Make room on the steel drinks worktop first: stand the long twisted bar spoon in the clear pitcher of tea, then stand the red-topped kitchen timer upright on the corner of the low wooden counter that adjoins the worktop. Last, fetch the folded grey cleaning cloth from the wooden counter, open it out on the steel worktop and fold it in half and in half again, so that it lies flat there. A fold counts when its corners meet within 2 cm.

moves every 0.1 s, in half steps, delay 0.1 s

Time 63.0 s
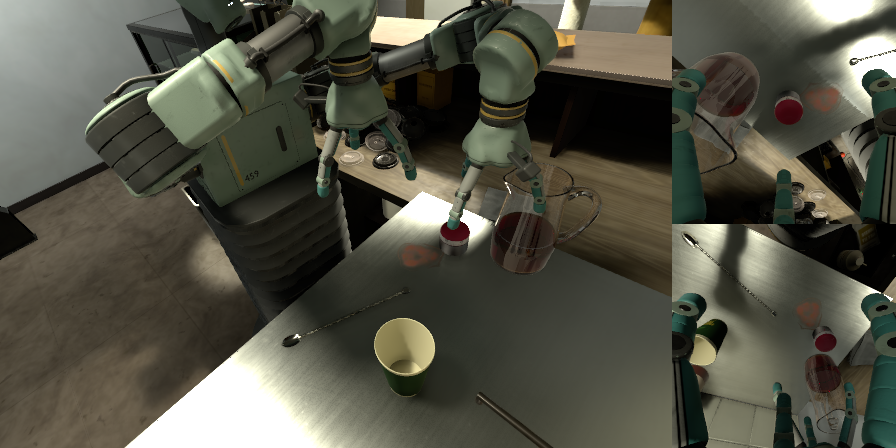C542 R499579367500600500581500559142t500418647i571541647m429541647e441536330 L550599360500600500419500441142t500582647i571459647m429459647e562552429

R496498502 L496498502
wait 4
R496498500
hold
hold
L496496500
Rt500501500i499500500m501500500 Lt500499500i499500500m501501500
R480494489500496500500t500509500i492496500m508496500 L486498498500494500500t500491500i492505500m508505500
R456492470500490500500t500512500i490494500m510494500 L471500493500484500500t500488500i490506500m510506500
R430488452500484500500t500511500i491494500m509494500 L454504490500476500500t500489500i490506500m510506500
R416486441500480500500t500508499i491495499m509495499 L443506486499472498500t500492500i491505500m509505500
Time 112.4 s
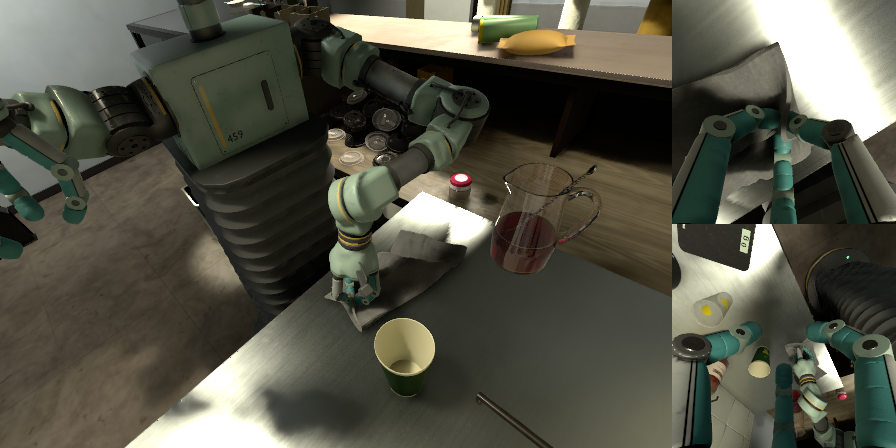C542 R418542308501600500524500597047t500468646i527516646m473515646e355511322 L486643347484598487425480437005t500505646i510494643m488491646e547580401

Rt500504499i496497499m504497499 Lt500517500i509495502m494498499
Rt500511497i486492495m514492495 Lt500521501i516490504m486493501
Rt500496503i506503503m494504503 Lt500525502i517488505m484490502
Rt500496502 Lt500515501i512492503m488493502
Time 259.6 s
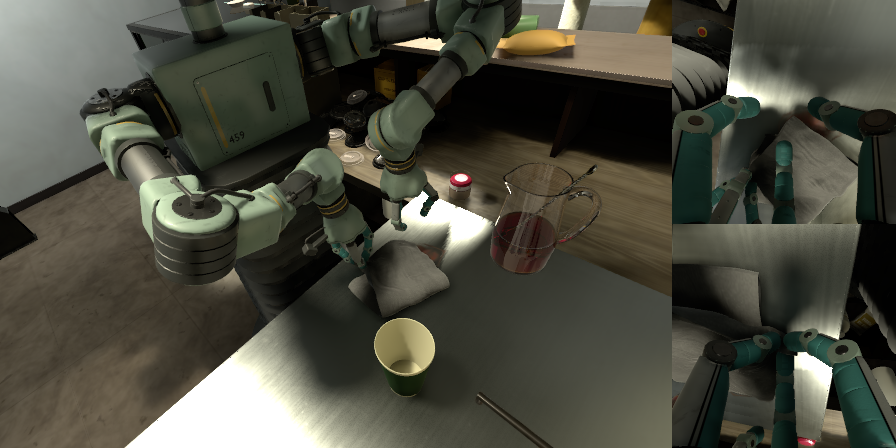C542 R492642372523597491486512598005t500488646i509503644m491506645e445562320 L521631391511599511599489497050t500533647i529483646m471484647e563539423

R500468480508486494500t500512494i487495493m514491492
R499468478509484491500
R499476483
R498486490505492496500
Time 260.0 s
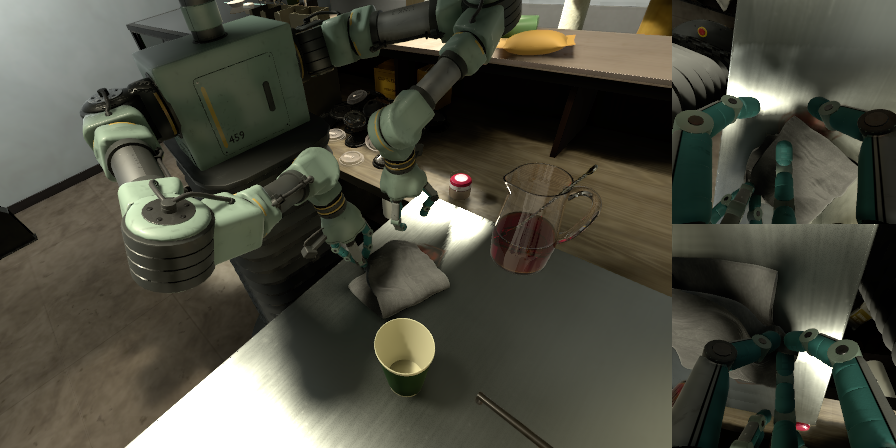C542 R492638369527596498478508597006t500488646i509503645m491507646e438560315 L521631391511599511599489497050t500533647i529483646m471484647e563539423

hold
hold
R498498501
hold
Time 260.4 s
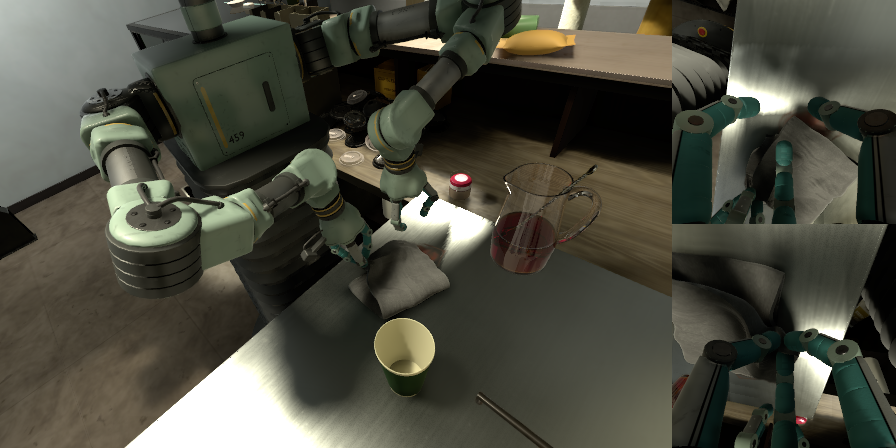C542 R492637368528596499477507597006t500488646i509503645m491507646e437560314 L521631391511599511599489497050t500533647i529483646m471484647e563539423

hold
R500490485501494497500
R504482470505486496500
R504480456506482495500
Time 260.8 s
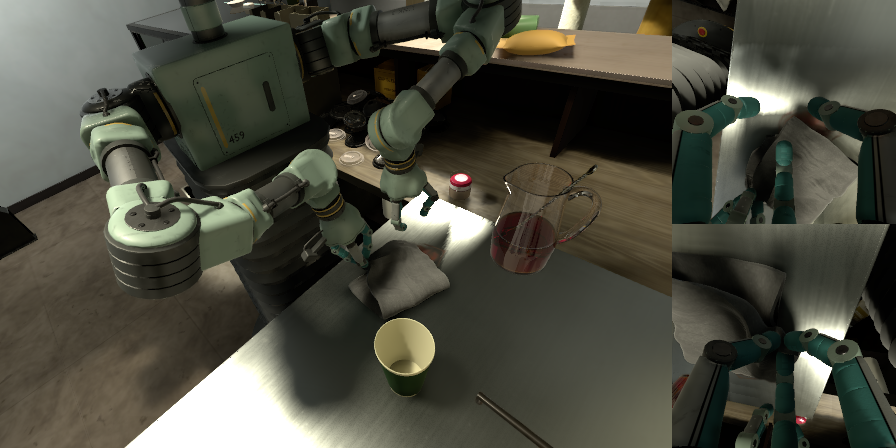C542 R493636367528596500475507596006t500488646i509503645m491507646e435559313 L521631391511599511599489497050t500533647i529483646m471484647e563539423

R503482453508480494500e444488473
R498494457506482495500e450492476
R496502462505486498500
R496506476
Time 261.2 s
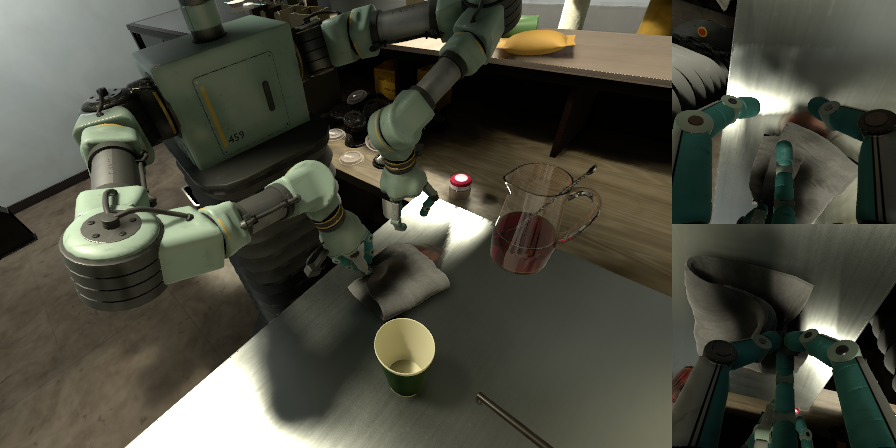C542 R493635360530595507465504594006t500488646i509503645m491507646e427558309 L521631391511599511599489497050t500533647i529483646m471484647e563539423

R496502486502496499500
hold
hold
hold
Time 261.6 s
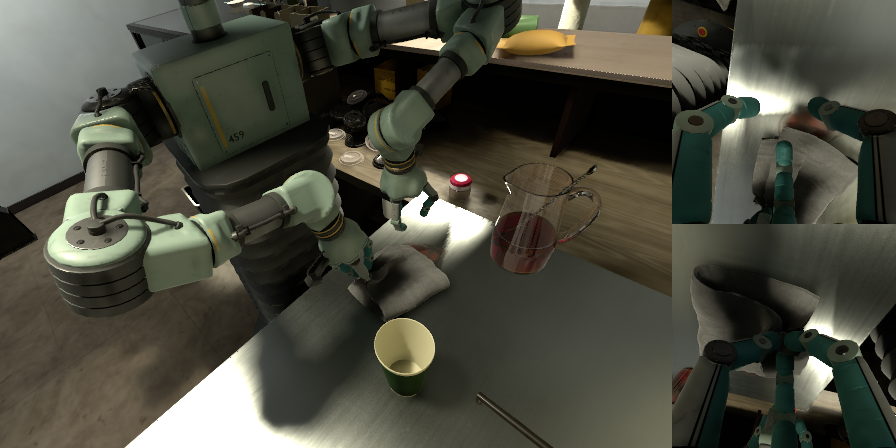C542 R493636358530595509463503593006t500488646i509503645m491507646e425558309 L521631391511599511599489497050t500533647i529483646m471484647e563539423

R491502500
R483504497
R478508495
R477508493
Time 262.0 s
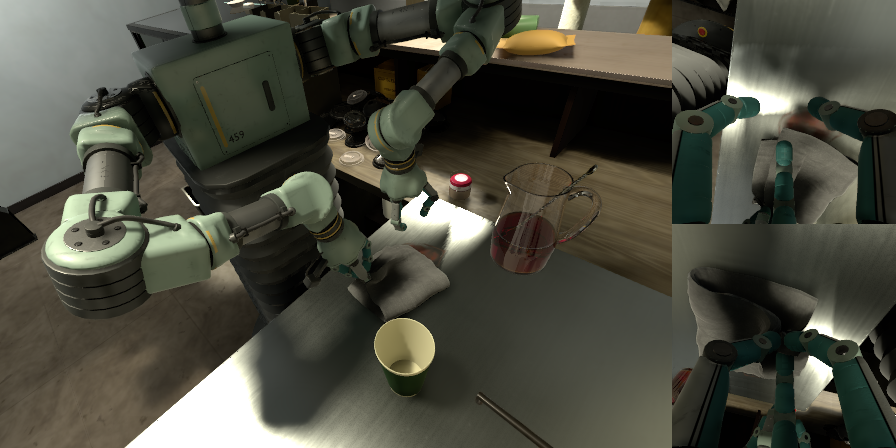C542 R492636357530595508464503593006t500488646i509503645m491507646e424559308 L521631391511599511599489497050t500533647i529483646m471484647e563539423

R478512495
R480514496
R484516498
R487516499
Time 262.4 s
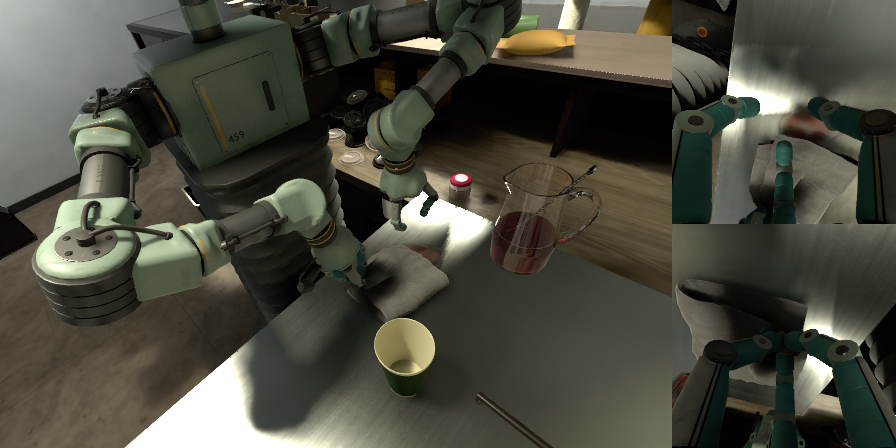C542 R489639356530595509464503593006t500488646i509503645m491507646e421560307 L521631391511599511599489497050t500533647i529483646m471484647e563539423

R487516501
R487516501
hold
Rt500514493i485493491m516489490
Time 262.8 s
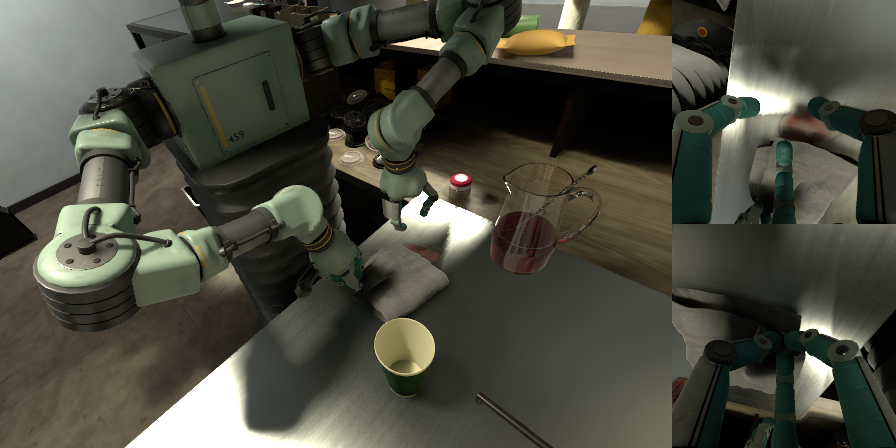C542 R487641356531595509463503593006t500489646i509503645m491507646e420562307 L521631391511599511599489497050t500533647i529483646m471484647e563539423

Rt500516491i482491488m519487487
Rt500518489i479490485m522485483
Rt500521487i476488482m525484480
Rt500523485i473487479m528482477
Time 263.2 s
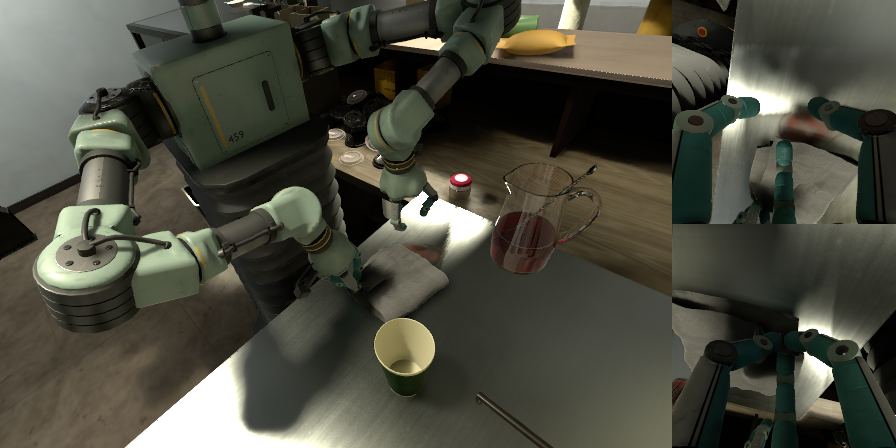C542 R487641356531595509463503593005t500489646i509503645m491507646e420563307 L521631391511599511599489497050t500533647i529483646m471484647e563539423

Rt500525483i471485476m530481474 L488502497500504500500t500503500i503499500m497498500
L470512487501512502500
L455520478500518504500i502499500
L446524472500522504500
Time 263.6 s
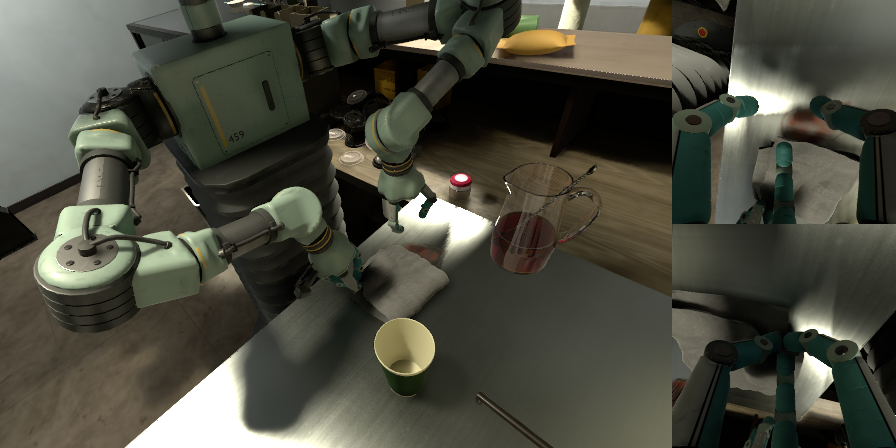C542 R487642356530595508464503593005t500490646i509503644m491507645e420563307 L518632390511599511599490493056t500536647i531482647m469482647e562540419

Rt500520488i477489483m524484481 L446526474500522504500
Rt500514492i484493489m518488488 L453528477501520502500
Rt500511494i487495492m514490491 L465528485501514502500
L479526492
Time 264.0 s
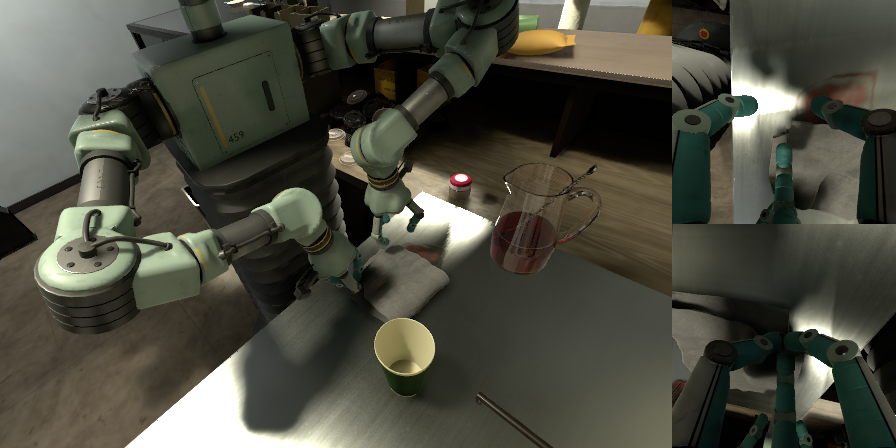C542 R487642356530595509464503593006t500489646i509503645m491507646e420563307 L511637386510599510598492482056t500536647i531482647m468482647e558544410

L488526499
L496524502
L498524501
L498524501
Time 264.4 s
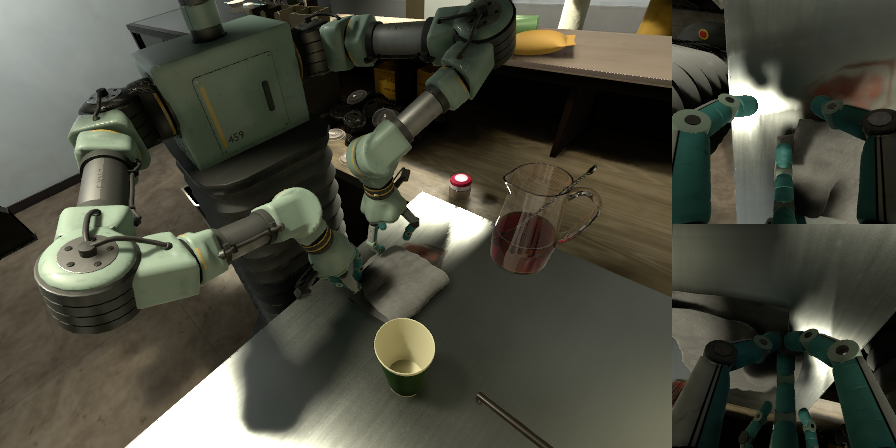C542 R487642356530595509463503593006t500489646i509503645m491507646e420563307 L510641385510599510598492480056t500536647i531482647m468482647e557548409

L498520501
hold
L499506503
hold
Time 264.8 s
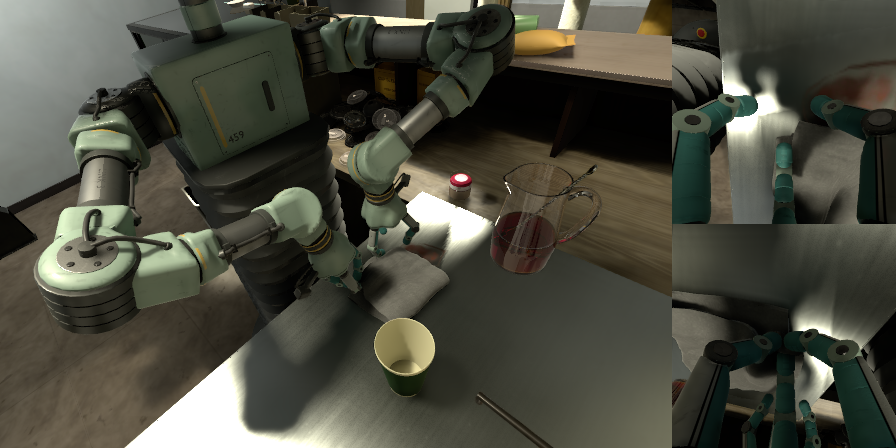C542 R487642356530595509464503593006t500489646i509503645m491507646e420563307 L510644385510599510598492481056t500536647i531482647m469482646e557550408

hold
hold
R496498500t500509496i490496495m511492494 Lm499499501
R495498498t500507497i492498497m508493496
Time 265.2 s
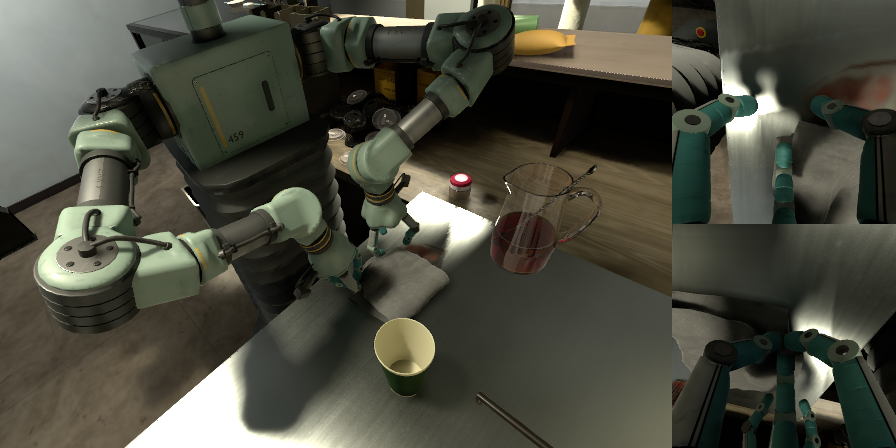C542 R487642356530595509464503593006t500489646i509503645m491507646e420563307 L510644385510599510598492481056t500536647i531482647m469482646e557550409

R492498497t500505498i494499498m507494497
R492496497i495500498m506495497
R489496496t500504498i496500498m505495497 Lm499499502
R491496495
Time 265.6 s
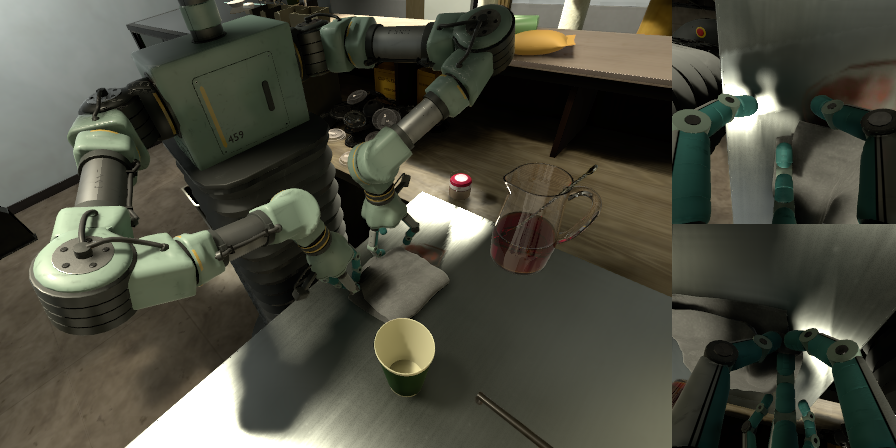C542 R486641356530595509463503593007t500489646i510503646m490508646e419563307 L510644385510599510598492481056t500536647i531482647m469482646e557550409

R491496495i496500499m504495498
R491498495t500503499i496501499 Lm499498501
hold
Lm498498501
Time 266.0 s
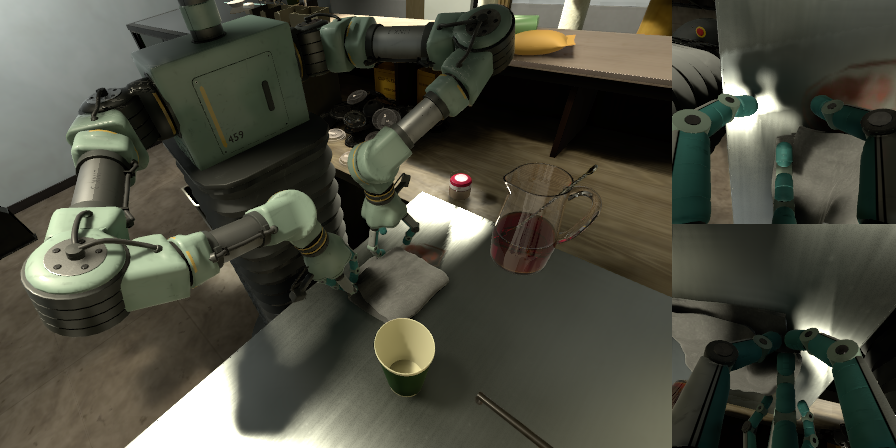C542 R485641355530595509464503593008t500488647i511503646m490508647e417562306 L510644385510599509598492481056t500536647i531482647m470483647e557550409

hold
Rt500504498
hold
hold
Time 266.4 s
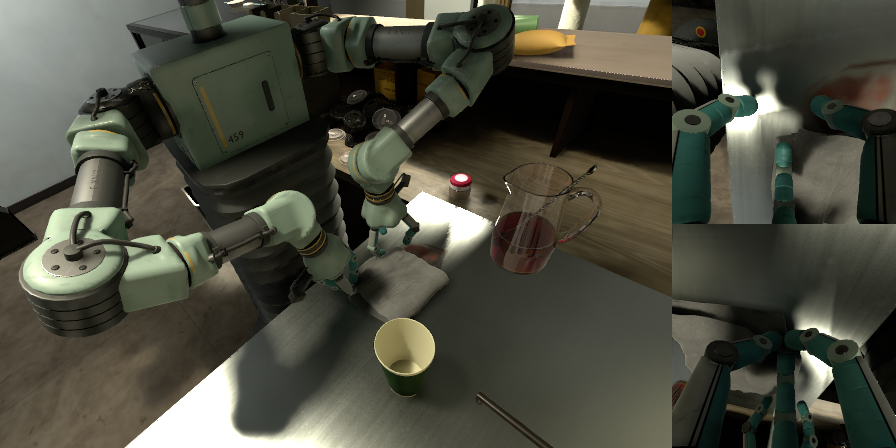C542 R485641355530595509463503593008t500489647i511504646m490508647e417562306 L510644385510599509598492481056t500536647i531482647m469482647e557550409

R496498500
R492498497 Lm497498501
R489496494
R489496494 Lm497497501
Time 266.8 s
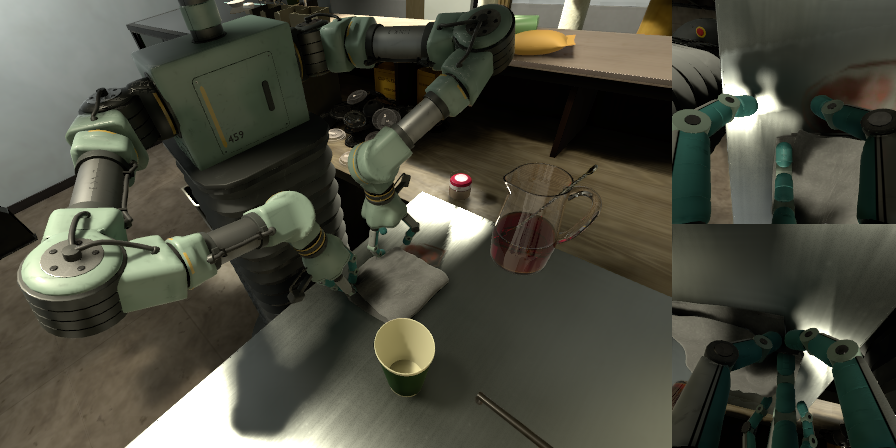C542 R484641354530595509464503593007t500489647i511503646m490508647e416562306 L510644385510599509598492481056t500536647i531482647m469482647e557550409

hold
hold
R496498502
hold
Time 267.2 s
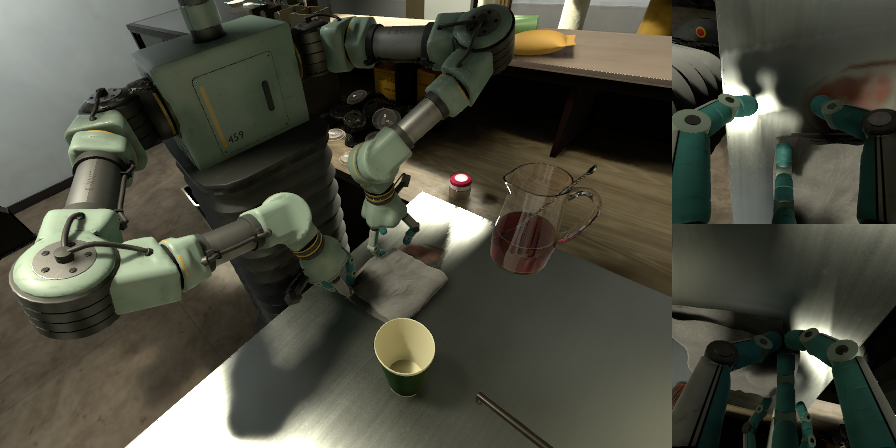C542 R483641353530595509464503593007t500489647i510503646m490508647e415562305 L510644385510599510598492481056t500536647i531482647m469482647e557550409

hold
hold
hold
R500502500t500506497i492498496m508493495 Lm497497501
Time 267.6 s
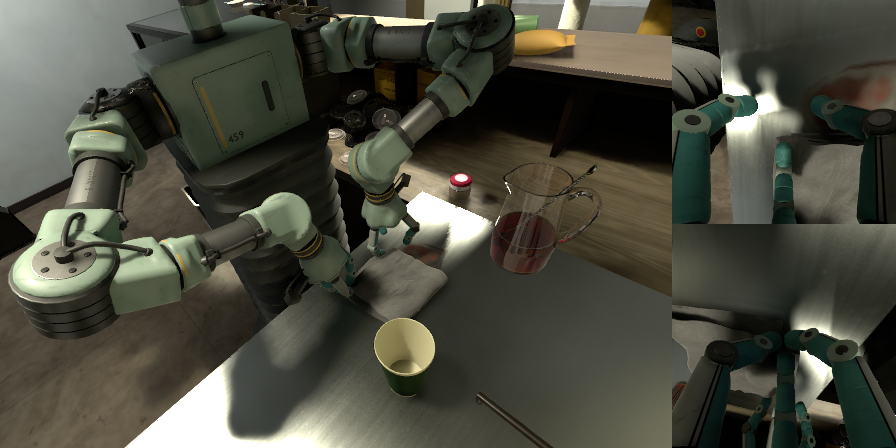C542 R483641354530595509464503593007t500489647i510503646m490508647e415562305 L510644385510599510598492481056t500536647i531482647m469482647e557550409

R501506497t500508496i490497495m511492494
Rt500502498i496500497m505495496 Lm496497501
Rt500491500i507506500m494501499
Rt500484500i514511501m486506500
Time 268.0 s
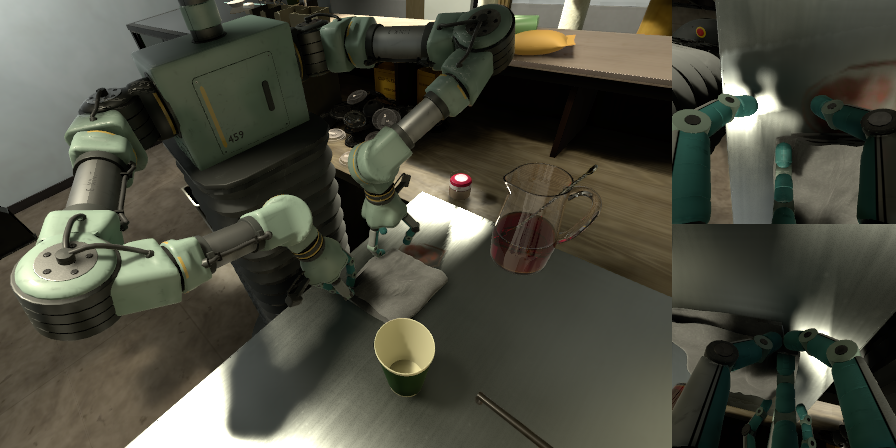C542 R483642353530595509463503593008t500488646i511503645m490508646e415563305 L510644385510599510598492481056t500536647i531482647m469482646e557550409

Rt500483501i515512502m485506501 Lm496498501
Rm488506501
Rt500496500i505503500m495503500
R499498503i501500500
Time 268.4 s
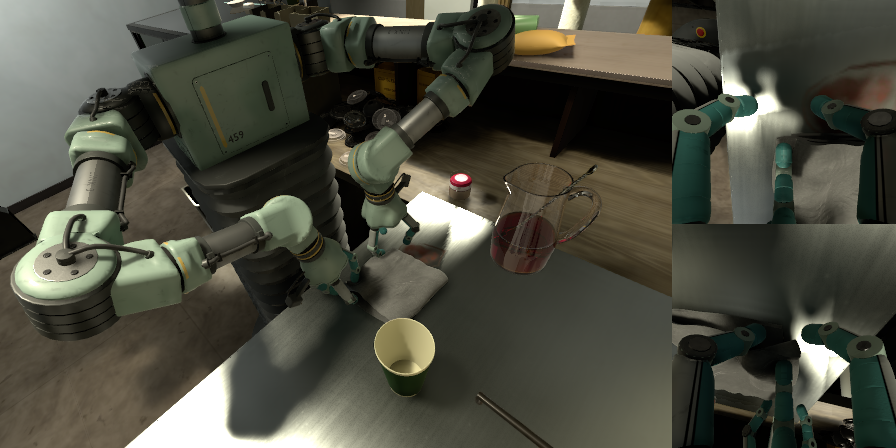C542 R483642353530595509464503593041t500471647i525514647m476514647e415563305 L510644385510599510598492481056t500536647i531482647m469482646e557550409

hold
hold
hold
hold
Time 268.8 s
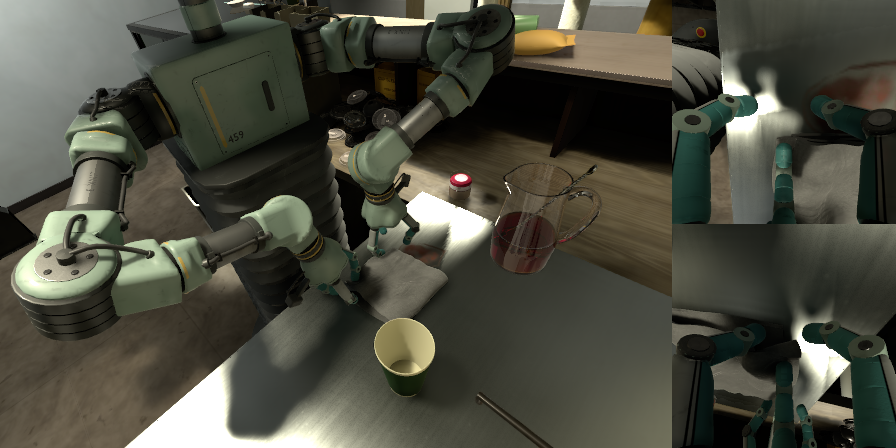C542 R483642353530595508464503593040t500472646i524514646m476514646e415563305 L510644385510599510598492481056t500536647i531482647m469482646e557550409

Lm496498502
hold
hold
hold
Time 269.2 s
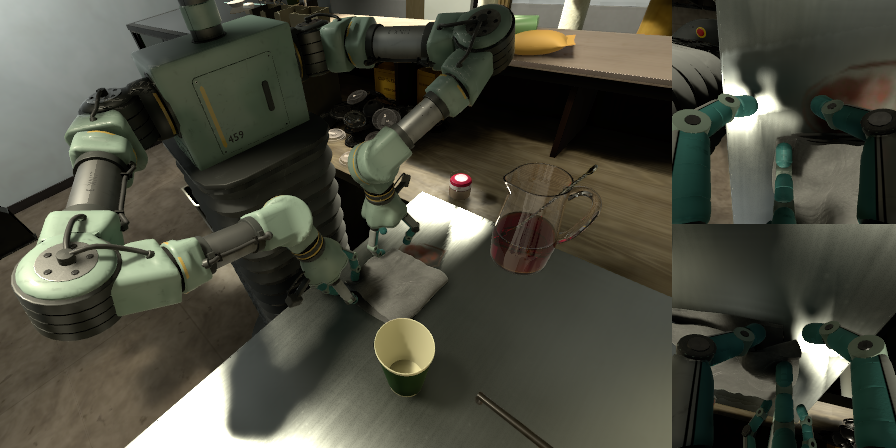C542 R483642353530595509464503593040t500472646i524514646m476514646e415563305 L510644385510599510598492481056t500536647i531482647m469482647e557550409

hold
R494492501
R487484501e491482495
R480470496
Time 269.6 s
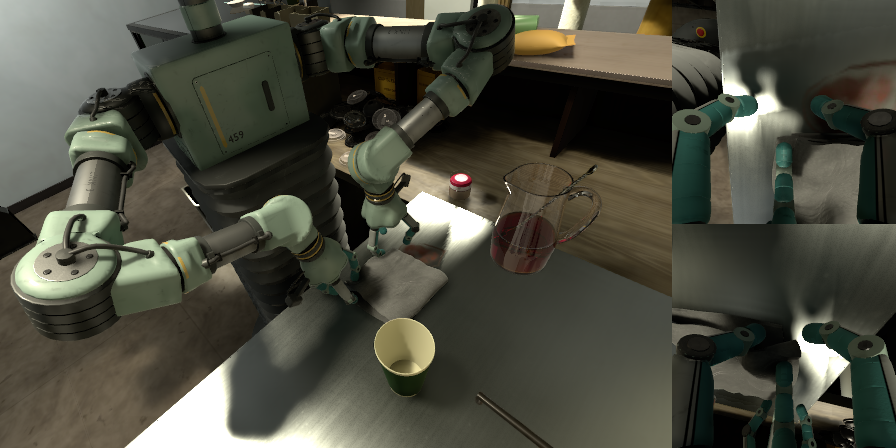C542 R483642353530595509464503593040t500472646i524514646m476514646e415562305 L510644385510599510598492481056t500536647i531482647m469482647e557550409

R478458490
R476444480 Lm496497501
R475434474
R473426470
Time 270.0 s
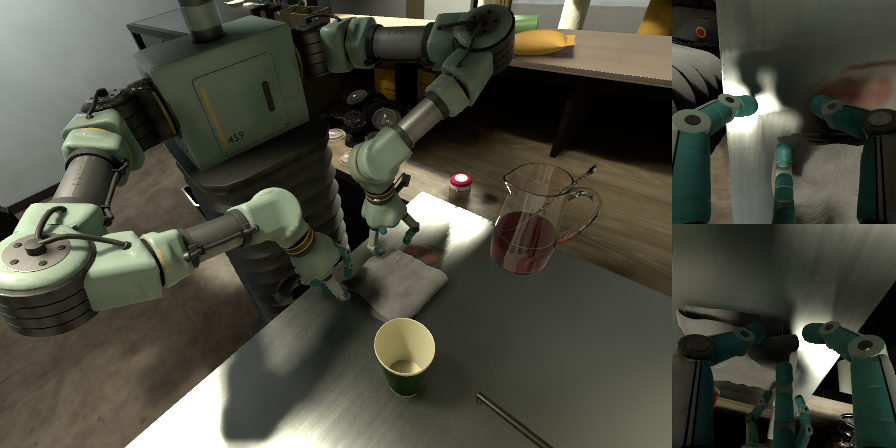C542 R479634350530595508464503593040t500472646i524514646m476514646e410556304 L510644385510599510598492481056t500536647i531482647m469482647e557550409

R473428470
R479444479
hold
hold
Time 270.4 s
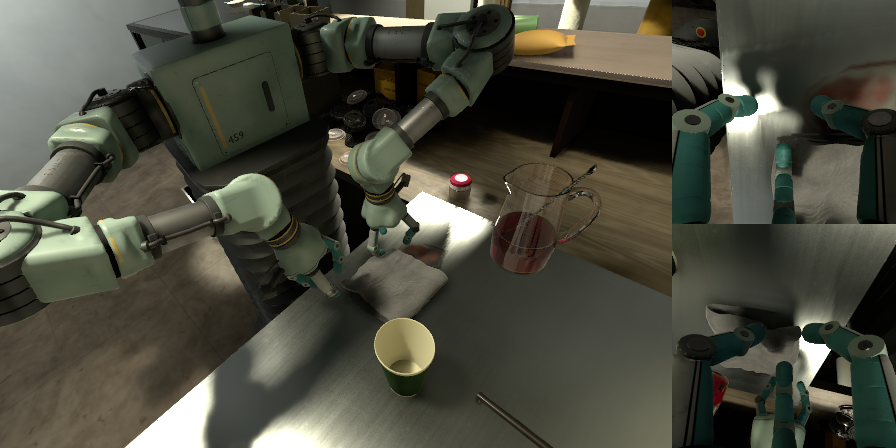C542 R476625346531595508464503593040t500472646i524514646m476514646e403549303 L510644385510599510598492481056t500536647i531482647m469482646e557550409

hold
hold
hold
hold
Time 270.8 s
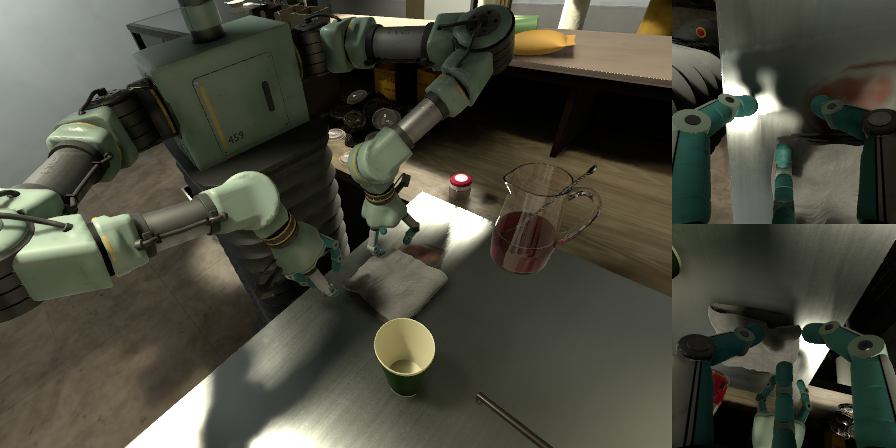C542 R476625346530595509464503593040t500472646i524514646m476514646e403549303 L510644385510599510598492481056t500536647i531482647m469482646e557550409

L497494503
L496484506
L500474509e498474501
L503466512e504466509
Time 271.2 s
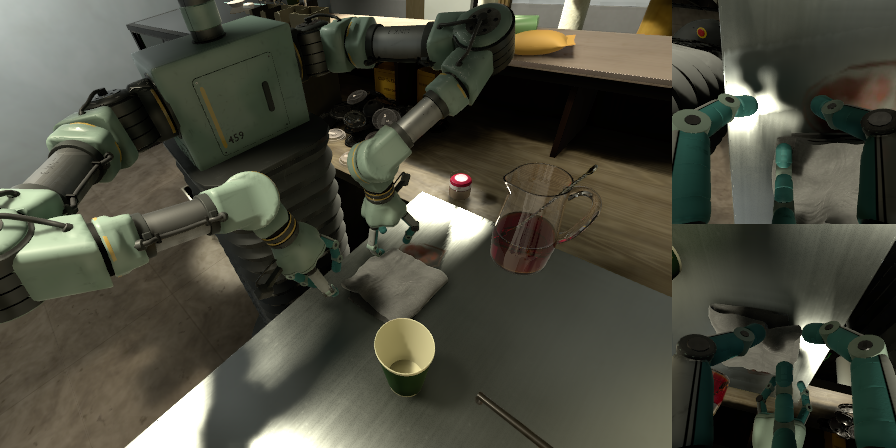C542 R476625346530595509464503593040t500472646i524514646m476514646e403549303 L510642385510599510598492481058t500536647i531482647m466480647e557549409

L515456515m499499501e511458524
L525450522m502502499
L536444526m503502499
L538446527m503502499
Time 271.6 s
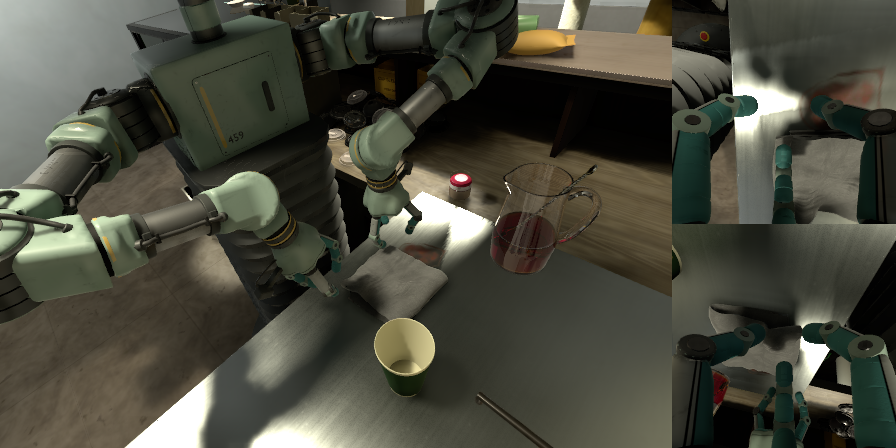C542 R476625346530595509464503593040t500472646i524514646m476514646e403549303 L513635388510599510598492481058t500536647i531482647m467481647e559542414

L529460520
hold
L505490506
L499496503500502500500
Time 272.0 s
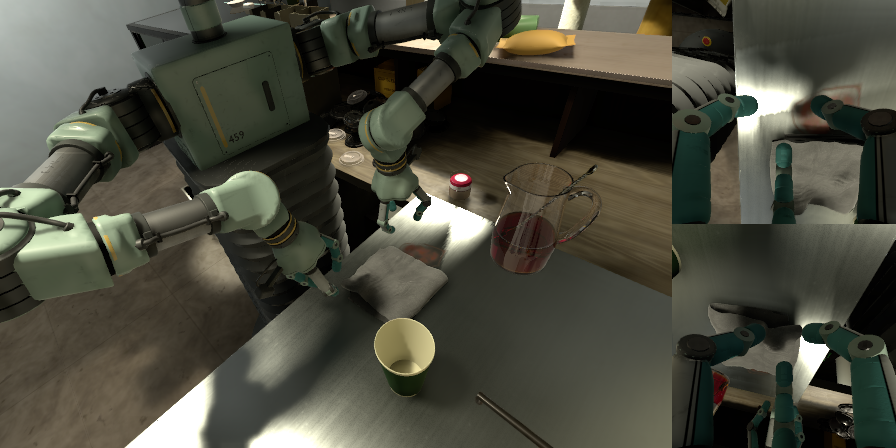C542 R476625346530595508463503593040t500472646i524514646m476514646e403549303 L517630390510599510598492481057t500536647i531482647m468482647e561538419

hold
hold
hold
Rt500504501i499500501m500499501
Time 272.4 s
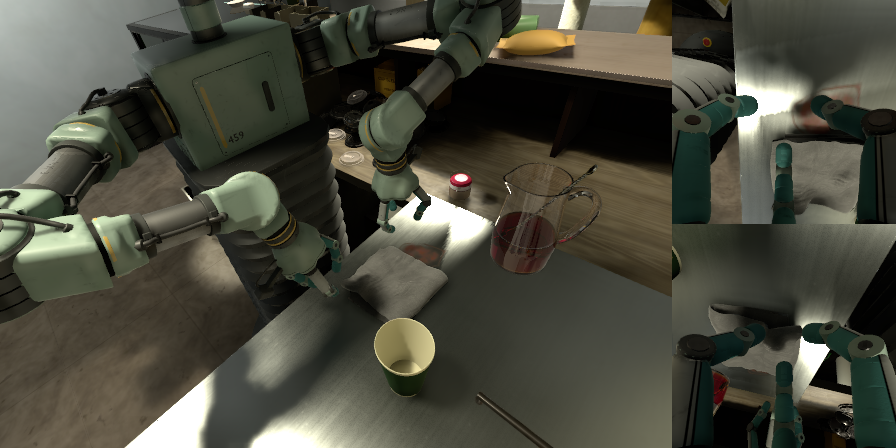C542 R476625346530595509464503593040t500472646i524514646m476514646e403549303 L517630390510599510598492480057t500536647i531482647m468482647e561538420

Rt500516502i496500504m505497502
Rt500537498i492499507m504497508
Rt500552487i492500508m503497509
Rt500546482i491498504m507496506
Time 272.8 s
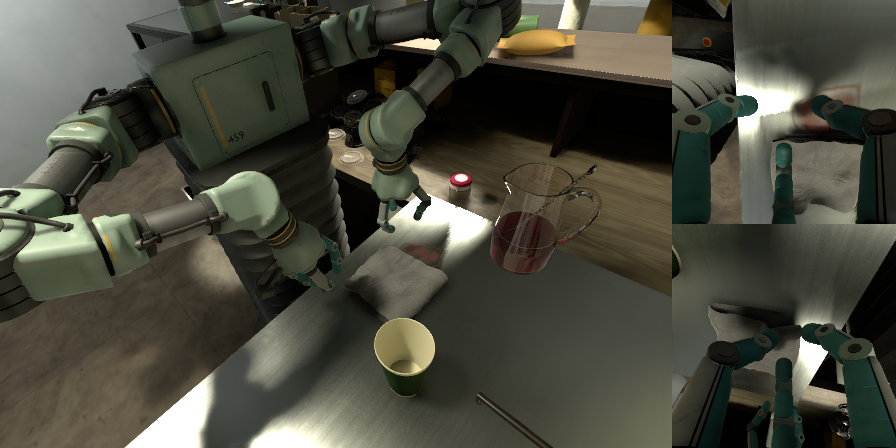C542 R476625346530595509463503593021t500504647i520515654m477513654e403549303 L517630390510599510598492480057t500536647i531482647m468482647e561538420

Rm506496501
Rt500512491i495498500m504497500
Rt500502498i497499499m502499499
Rt500492506i496496493m510495491
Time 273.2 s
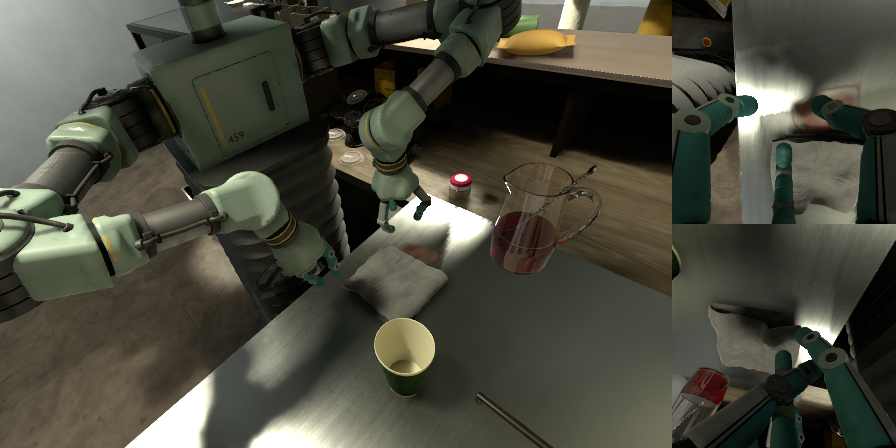C542 R476625346530595509463503593032t500532631i514513655m482509655e403549303 L517630390510599510598492480057t500536647i531482647m468482647e561538419

Rt500484510i497495476m506497475
Rt500476513i503497460m503499460
Rt500474512i507501464m493505461
Rt500479510m492506474
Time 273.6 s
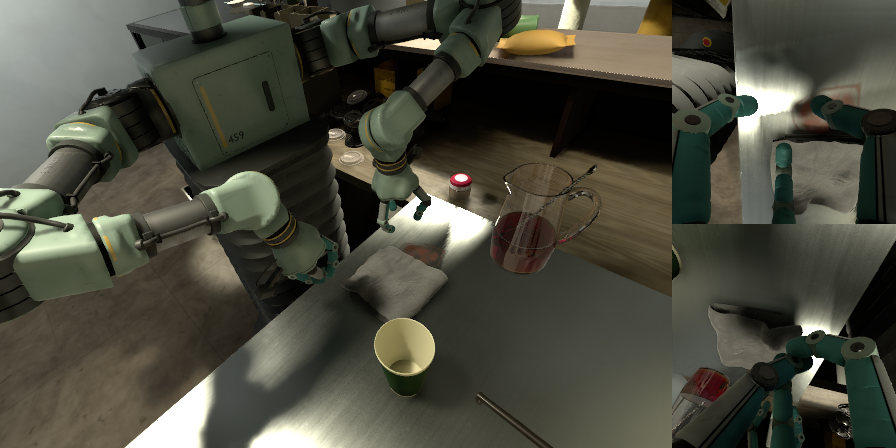C542 R476625346530595509463503593017t500518638i515506623m485505624e403549303 L517630390510599510598492480057t500536647i531482647m468482647e561538419

Rt500484508i501503485m499504488
Rt500494501i502502494m497502496
Rt500498500
R500502500505508502500m499501498
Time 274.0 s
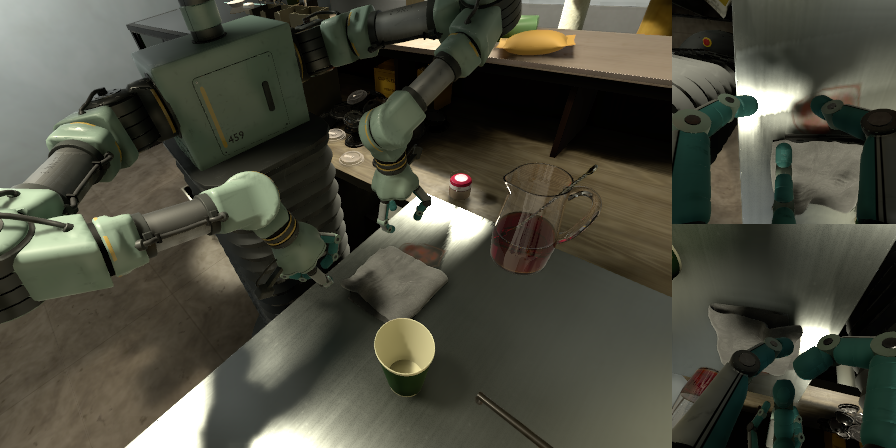C542 R476625346530595509464503593009t500500646i516509609m484509609e403549303 L517630390510599510598492480057t500536647i531482647m468482647e561538419

R503508497515526504500
R504516494523542507500e493530499
R506520493529552507500e485538496
R506522493532554508500
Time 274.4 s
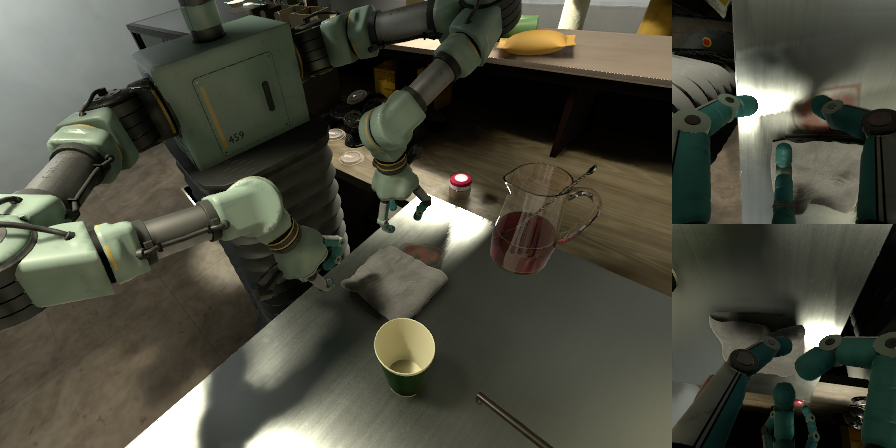C542 R477627345529595513480493598010t500500647i516510608m483510608e402552303 L517631390510599510598492480057t500536647i531482647m468482647e561538420

R506520493532556508500
R506520493532556508500
R506522493532556508500
R506522493532556508500
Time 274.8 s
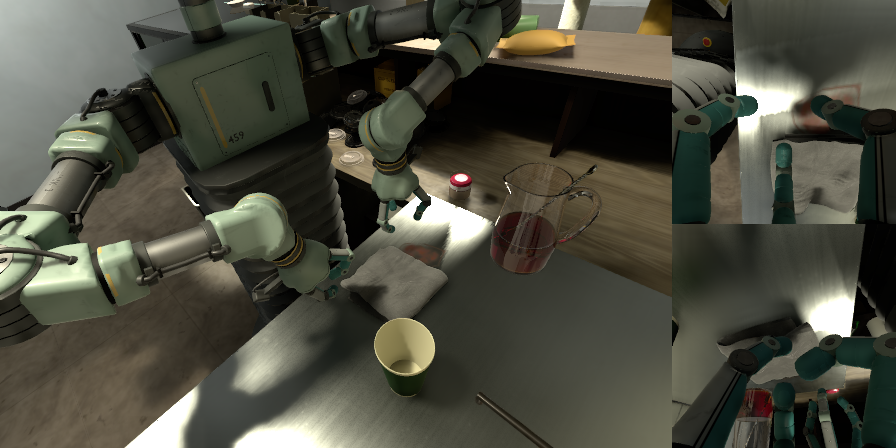C542 R478631344530593520511476596010t500500647i516510608m483510608e398560302 L517630390510599510598492480057t500536647i531482647m468482647e561538420

R506522495532556508500
R506522493532558508500
R506522493532558508500
R506522495531556506500e478542505
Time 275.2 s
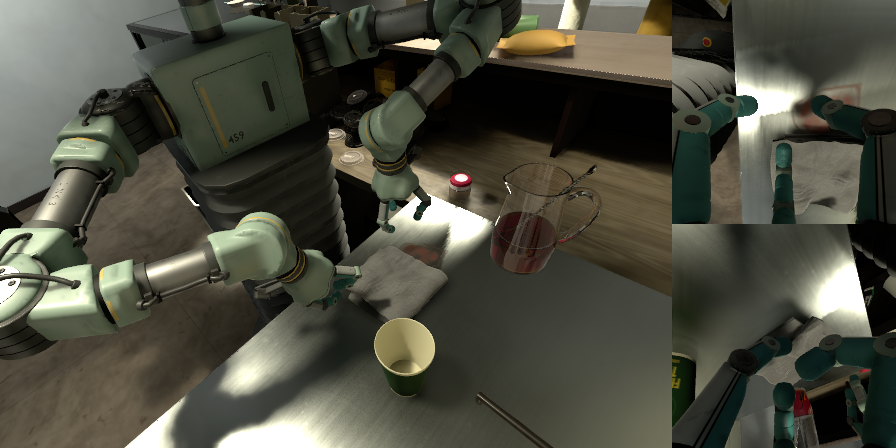C542 R479634343534590526541461582010t500500647i516510608m483510608e395568303 L517630390510599510598492480057t500536647i531482647m468482647e561538420

R505522496531556506500
R505524498527548506500
R507528501520536504500
R511534506512522503500
